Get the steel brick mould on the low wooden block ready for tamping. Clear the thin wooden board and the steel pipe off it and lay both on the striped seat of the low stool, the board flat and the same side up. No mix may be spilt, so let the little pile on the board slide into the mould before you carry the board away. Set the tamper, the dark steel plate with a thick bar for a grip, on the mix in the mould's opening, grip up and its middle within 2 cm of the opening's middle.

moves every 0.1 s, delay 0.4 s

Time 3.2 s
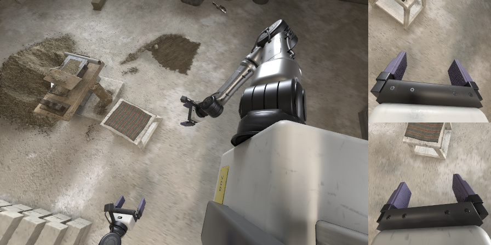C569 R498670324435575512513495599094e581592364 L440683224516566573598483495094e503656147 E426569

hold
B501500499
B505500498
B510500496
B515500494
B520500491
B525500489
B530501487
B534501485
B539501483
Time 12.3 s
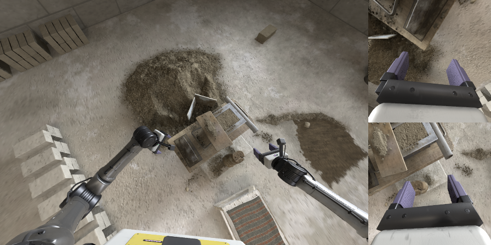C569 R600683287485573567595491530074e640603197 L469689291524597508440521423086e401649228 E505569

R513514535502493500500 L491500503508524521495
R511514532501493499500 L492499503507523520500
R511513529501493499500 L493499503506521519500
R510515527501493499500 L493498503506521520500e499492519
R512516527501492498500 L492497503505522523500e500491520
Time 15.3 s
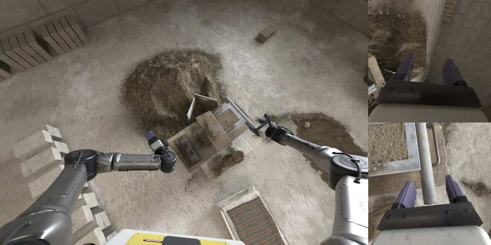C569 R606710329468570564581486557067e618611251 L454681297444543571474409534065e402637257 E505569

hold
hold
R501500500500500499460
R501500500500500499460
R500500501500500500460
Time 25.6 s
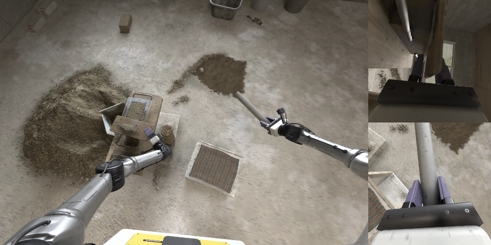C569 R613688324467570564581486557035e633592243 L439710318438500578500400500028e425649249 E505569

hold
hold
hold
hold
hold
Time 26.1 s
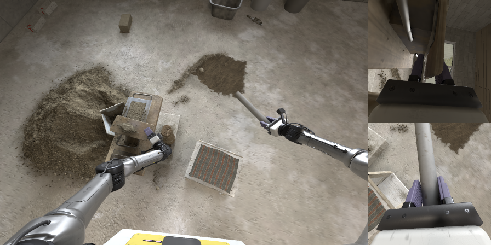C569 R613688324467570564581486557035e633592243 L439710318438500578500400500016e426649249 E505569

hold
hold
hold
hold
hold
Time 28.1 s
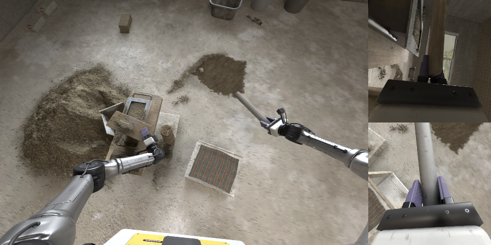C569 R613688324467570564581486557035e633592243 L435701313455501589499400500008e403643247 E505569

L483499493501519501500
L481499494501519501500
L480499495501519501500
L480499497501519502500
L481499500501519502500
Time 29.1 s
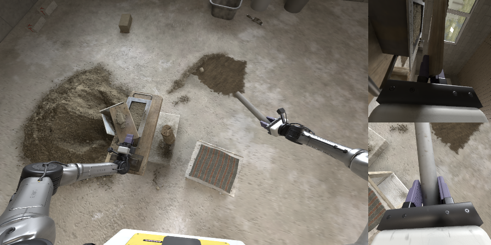C569 R613688324468570564581486557035e633592243 L417701306524501597501400501008e376626245 E505569

L480499508500518506500
L482500509501517506500
L482500510501517507500
L487500508502513510500
L491500505503508513500
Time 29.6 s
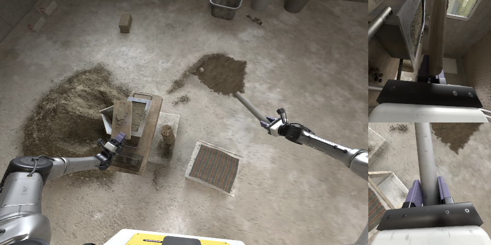C569 R613688324467570564581486557035e633592243 L407700308555506583509400501008e373619249 E505569

L496500502504503516500
L499500501504501518500
L501499501505500519500
L501497501505500519500
L502496501504500519500
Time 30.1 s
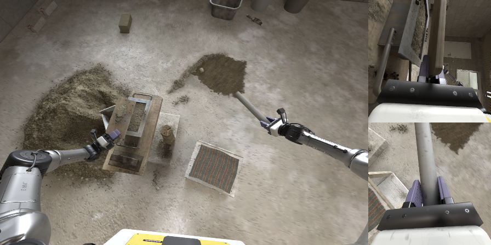C569 R613688324468570564581486557035e633592243 L400701310568517571528404496008e372615253 E505569

L502495501504500518500
L502495500504501517500
L502495500504501516500e492488497
L502495500504500514500
L503495501504500513500
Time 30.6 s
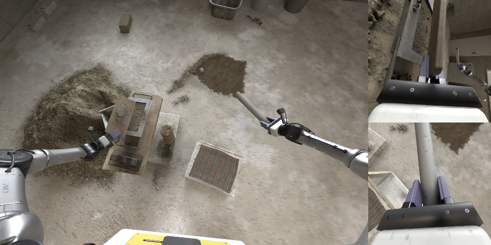C569 R613688324467570564581486557035e633592243 L401700311559536572559420492008e365606251 E505569

L503496500504500512500
L502496501503500511500
L502497500503500510500
L501496501502501507500
L501498500502501504500
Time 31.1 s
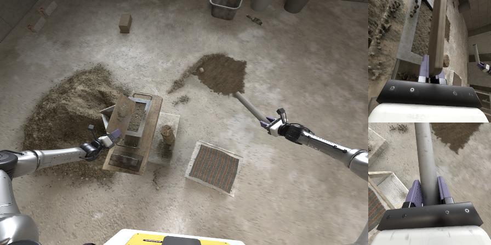C569 R613688324467570564581486557035e633593243 L402698310549546574577438488008e361602249 E505569

L500499501501500501500
L501500501
hold
L501499501
hold
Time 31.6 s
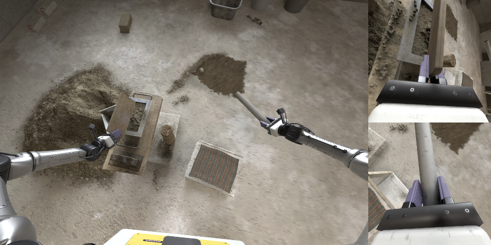C569 R613688324467570564581486557035e633593243 L402697310544550575584447486008e360601247 E505569

hold
hold
L499499501
L499499502
hold
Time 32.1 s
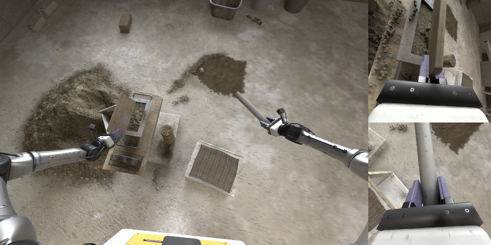C569 R613688324467570564581486557035e633593243 L403697310544550575583447486008e360601247 E505569

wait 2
R498498495501502501500 L503495499501500499500
R495498488501504502500 L506489497500500498500
R491499479502506502500 L508486495500501497500
R489500474502507502500 L509485493500501496500
R489499471501507502500 L512486491499501495500
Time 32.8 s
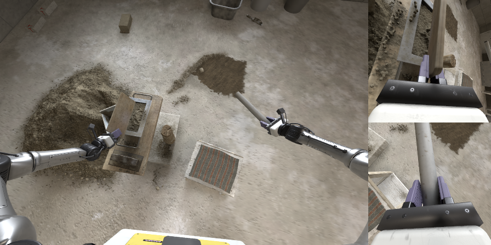C569 R612688323469570564582487555035e634593242 L403696310544549575583446486008e360600247 E505569

R489498472501508502500 L518489488499501495500
R490497474502508502500e503518459 L525493487499501494500
R489497473502509503500 L529496484499501493500
R487496468502510503500e501511463 L536498479499502492500e504506503
R483499459502512503500 L545498474498502490500
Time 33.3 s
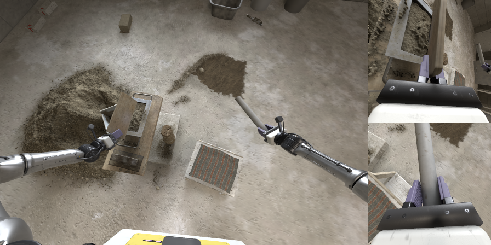C569 R607688311475570567589488545035e638602222 L408690306548548573579441486008e357596245 E505569

R480499454502513503500 L550498469497502489500
R480499453501513503500 L550498468497502488500
R481499454501513503500 L549499468498503488500
R481499455502513502500 L550499470498503489500e515522505
R481499455501514502500 L550498470498502489500e517523506
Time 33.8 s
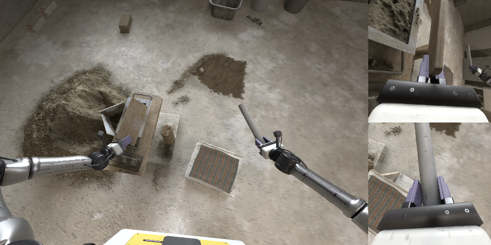C569 R598688289489569572597492523035e638608201 L431688293558542570567427488008e359601245 E505569

R480500454501513503500 L550498470497502489500
R480501453501513503500e488507470 L550498468497503489500
R480501451501513502500e486507469 L550497468498503488500
R480500452501513502500e484507467 L550498469498502488500
R480500453501513502500e480508464 L550498470497502489500
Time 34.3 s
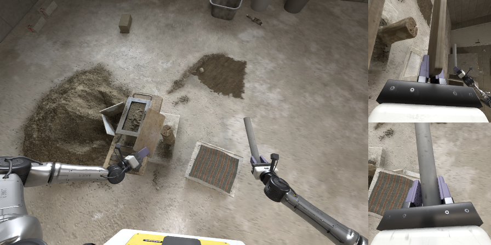C569 R590688267503568573600495500035e634612182 L454688279567534566553416489008e367613247 E505569

R481500455501513502500e478508465 L550498469497502489500
R482500458500512502500e478506467 L549498469498502489500
R486500466500509502500e485502478 L549498469498503489500
R491500477501506501500e491501488 L549497469497503489500
R497499490e495501495 L550498470497502489500
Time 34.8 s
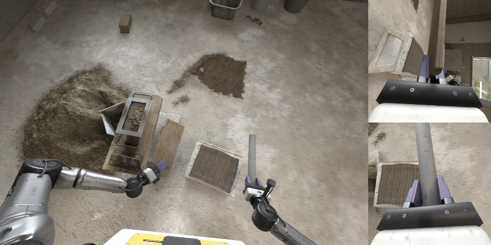C569 R580688242519569570597499475035e626615164 L480687263575522562534406492008e380628247 E505569

R500499498501501500500 L550498470498502488500
L550497470498502488500
R500499501502500499500 L548497470497502489500e542522487
L540498474498502491500e537516490
L529499481499502494500
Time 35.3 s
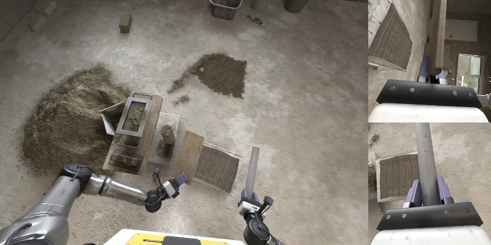C569 R576689231524570567594501465035e621616157 L508686245581508557512401496008e399643243 E505569

R500498501501500499500 L515499490499501497500
L505499497
hold
R499499501502500499500
R500499500
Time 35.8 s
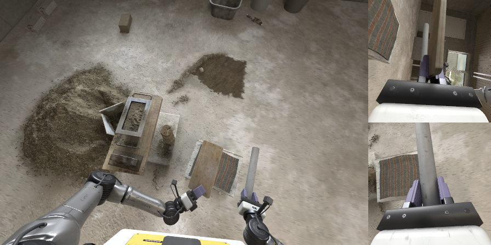C569 R576689231525570567594500465035e621616157 L523685235583500555501400500008e415651237 E505569

hold
hold
hold
L500510501
L500523500
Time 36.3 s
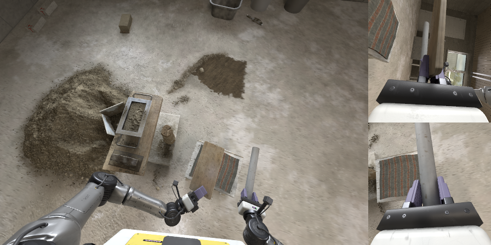C569 R576689231525569567594500465035e621616157 L523685235583501555501400500008e415651237 E505569

L500538499501500499500
L501549498
L501555498e531508489
L501555499
L501551500
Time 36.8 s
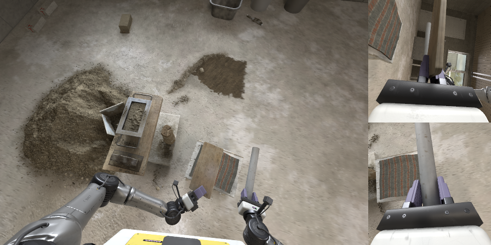C569 R576689231525569567594500465035e621616157 L523694235583500555500400500008e419653235 E505569

L500545500
L500532500
L500521500
L500512500
L499508501500500500520
